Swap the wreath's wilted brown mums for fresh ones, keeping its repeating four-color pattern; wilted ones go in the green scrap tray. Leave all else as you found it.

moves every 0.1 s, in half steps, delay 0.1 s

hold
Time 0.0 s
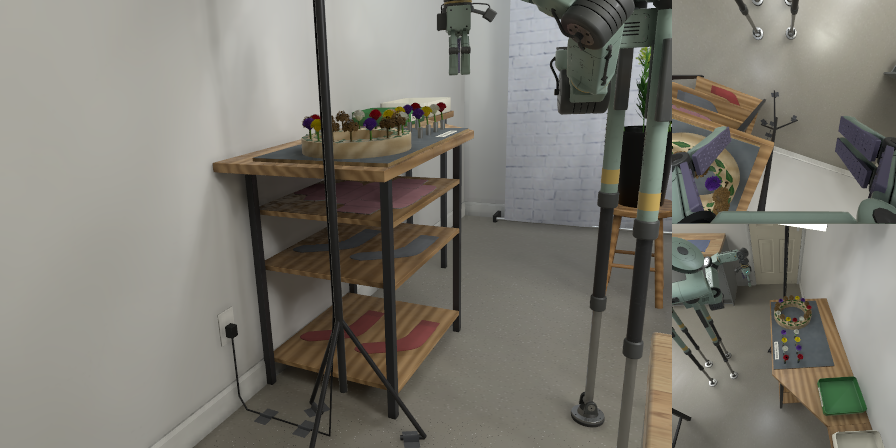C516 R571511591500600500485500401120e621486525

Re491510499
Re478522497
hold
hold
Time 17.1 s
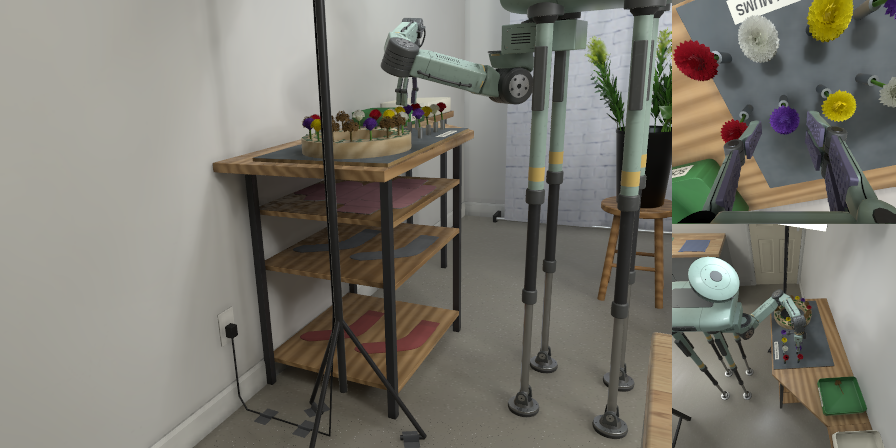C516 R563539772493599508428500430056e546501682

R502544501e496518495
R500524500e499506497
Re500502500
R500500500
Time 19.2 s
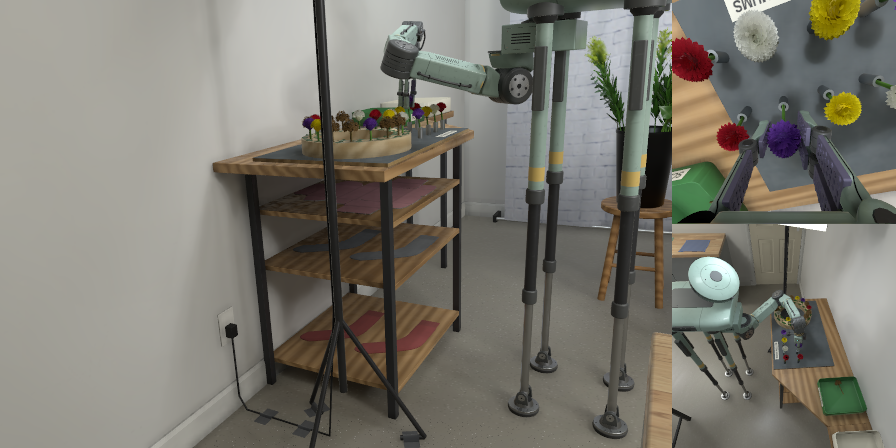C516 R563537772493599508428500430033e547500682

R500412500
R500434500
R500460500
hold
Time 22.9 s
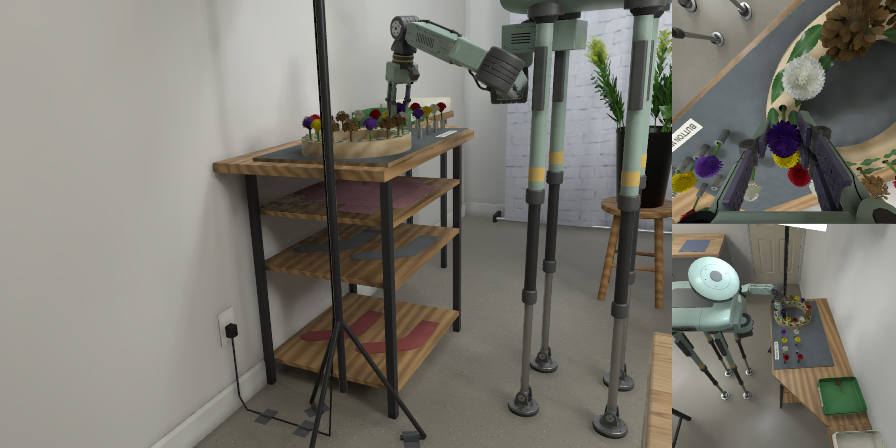C516 R546541694490598518408499460033e601512613

R500522500
hold
R500502500
hold
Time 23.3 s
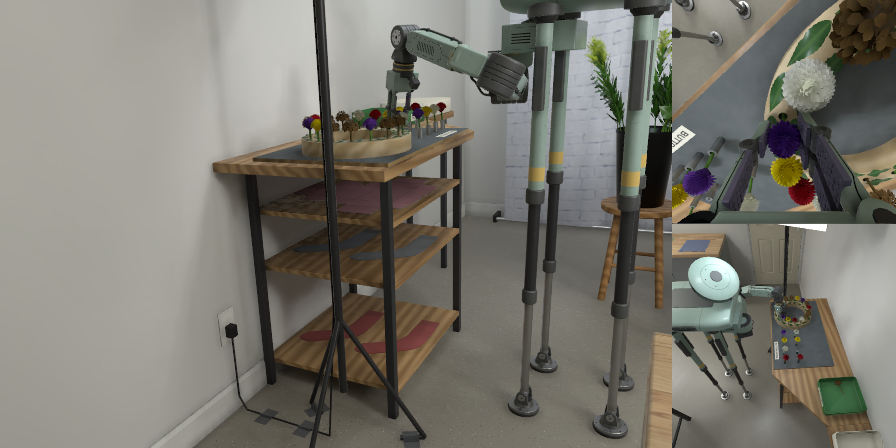C516 R546546693490598518408498460033e602514613

R500502500500500500523
hold
hold
hold
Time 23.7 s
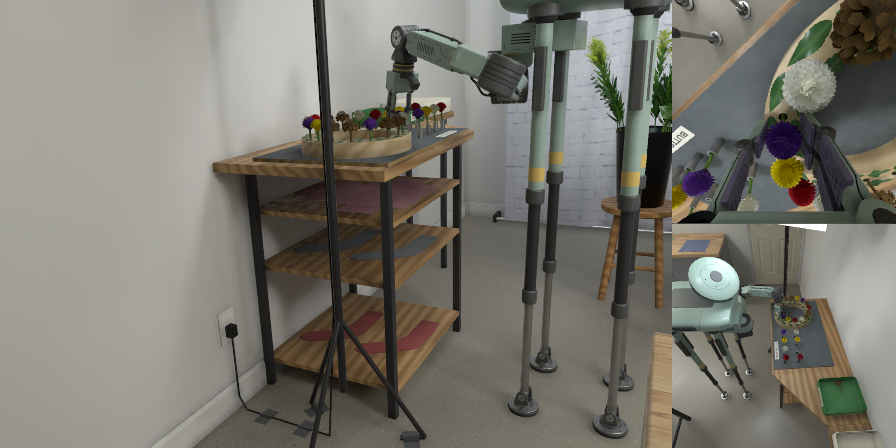C516 R546546693490598518408498460044e602514613

hold
hold
R500496500
R500476500
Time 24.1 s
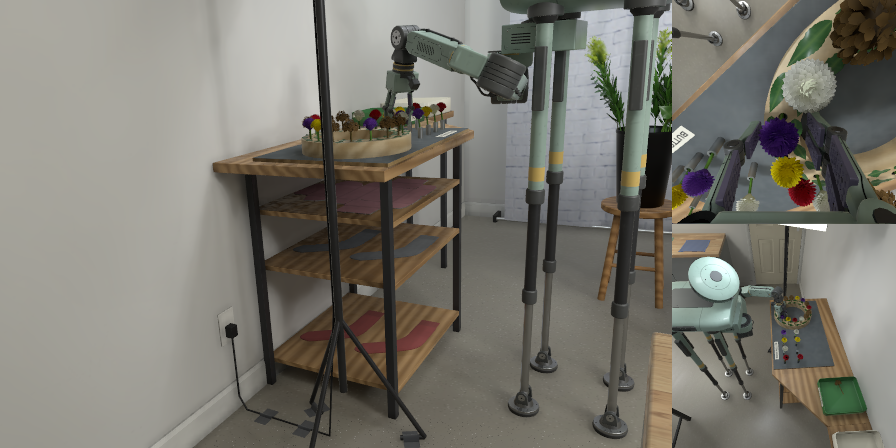C516 R546546693490598518408498460056e602514613

R500452500
R501432496e497462508
R499428490501502498500e504460505
R498446477497514498500e509462504
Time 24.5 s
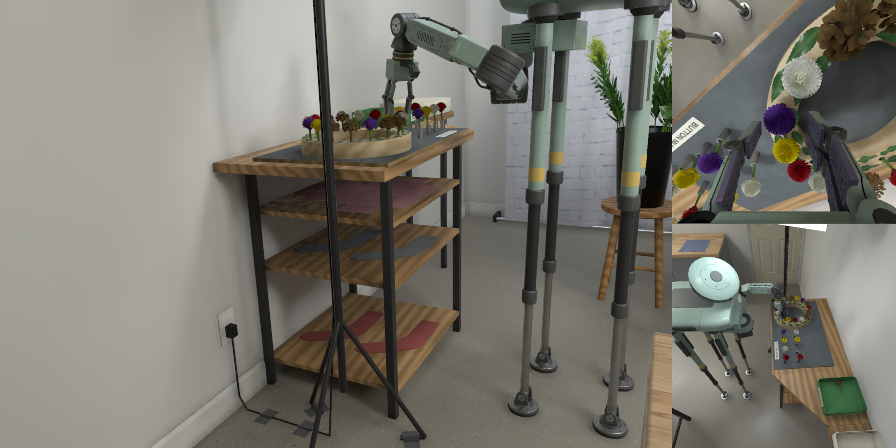C516 R546536693490598518408498460056e601510614

R497470469495528497500e514464504
R496490463492536497500e525460502
R494496462492538497500e519474501
R495500461491538499500e514484500
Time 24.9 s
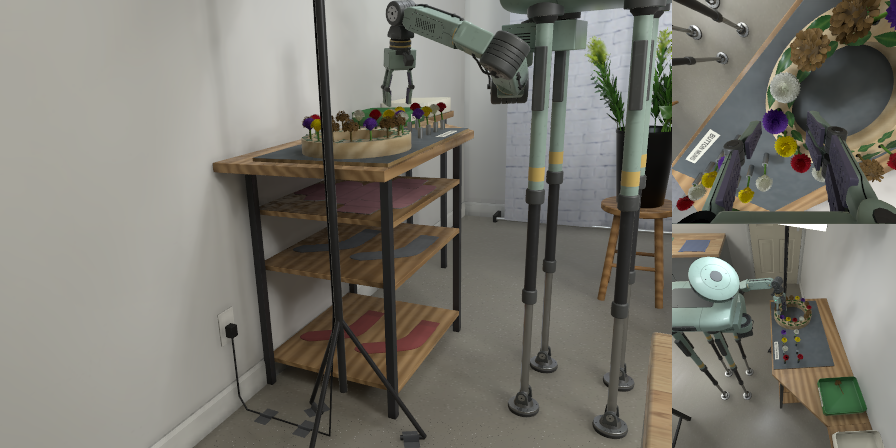C516 R545530687495599516402499478056e604502614

R495502461491538499500e516480501
R497502462491538499500e512484501
R497502462491538499500e513482502
R495502461492538502500e515482503
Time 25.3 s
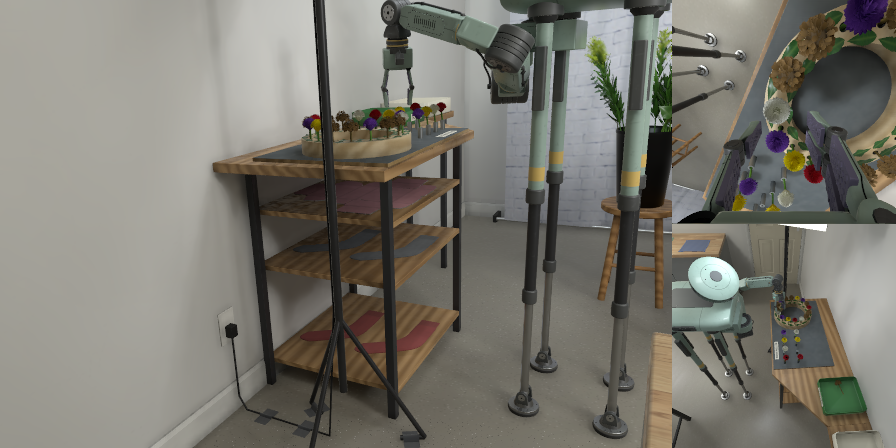C516 R544530679500599511400499506056e607498614

R495502461492538502500e513492499
R495500461491540503500e510496499
R495502461491540503500e519486501
R496502463492536502500e519486501
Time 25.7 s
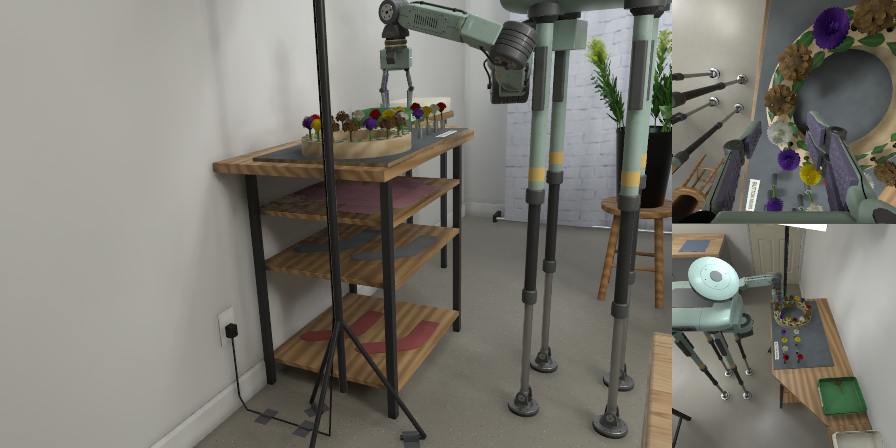C516 R543530671501600505406499533056e610497614

R496500466492532502500
R497500479494520501500
hold
hold
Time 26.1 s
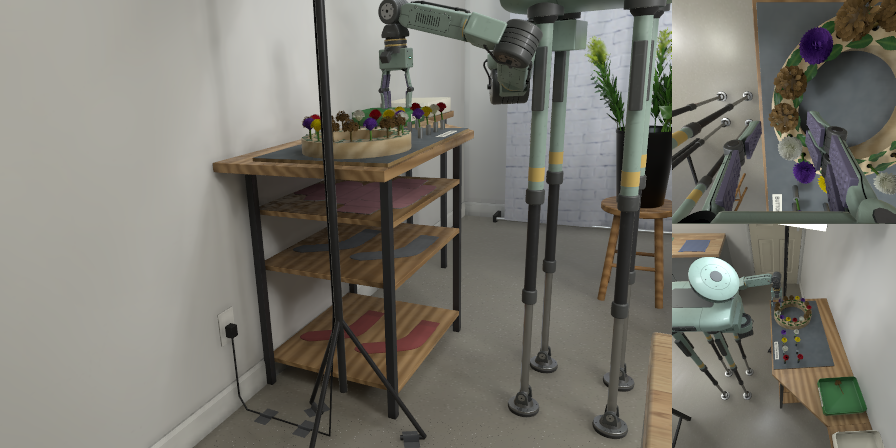C516 R542530665500600500413500550056e612496614

hold
R499520502
R499538502
R499556502e504524491
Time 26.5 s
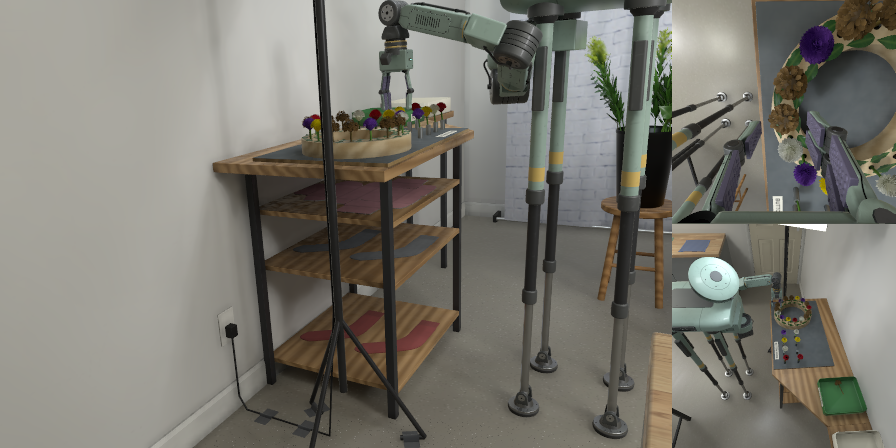C516 R542533665500600500413500550056e612497614

R499560502e507524490
R500554500
R500542500
R499524502
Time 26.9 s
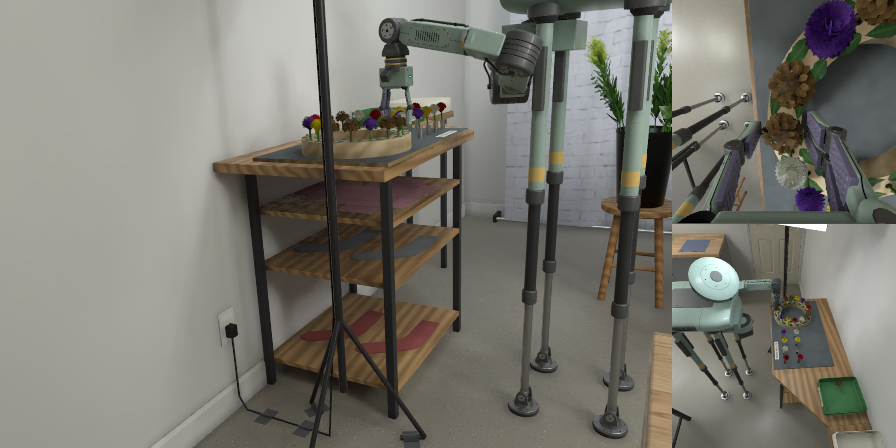C516 R542544665500600500413500550056e612502612

hold
R500500500
hold
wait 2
R500500500500500500476
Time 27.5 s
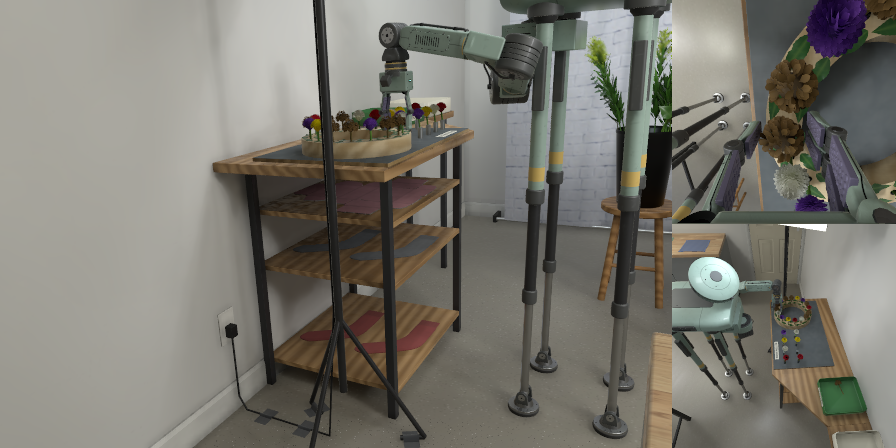C516 R542546665500600500413500550056e612504612

hold
hold
hold
hold
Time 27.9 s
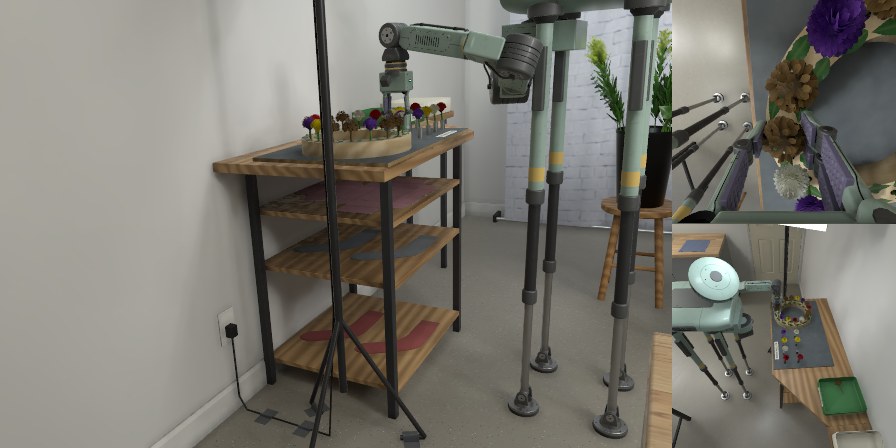C516 R542546665500600500413500550039e612504612

hold
R500500500500500500493
hold
hold
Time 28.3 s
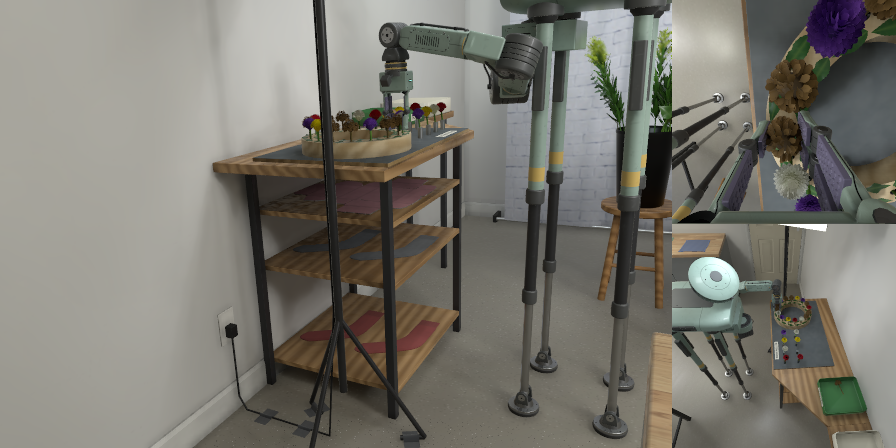C516 R542546665500600500413500550033e612504612

hold
R500490500500500500490
R500472500
R500448500e500472507
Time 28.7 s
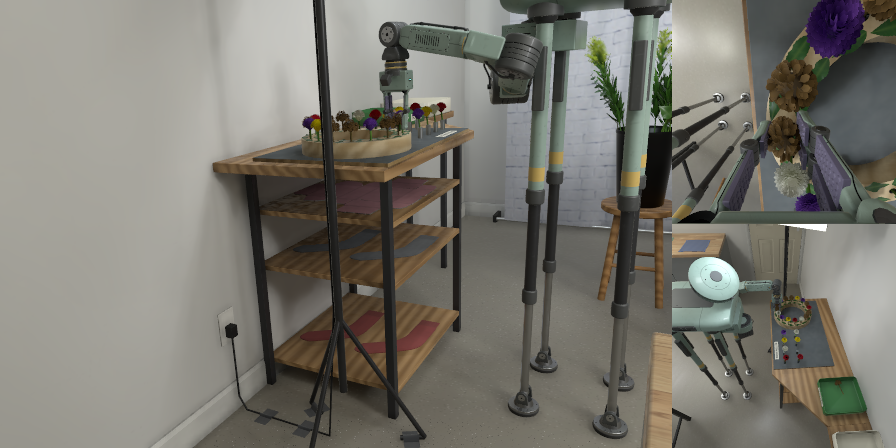C516 R542545665500600500413500550031e612503612

R500424500500500500505e499460512
R500408500e496452517
R500406500e495454518
R500418500e493460517
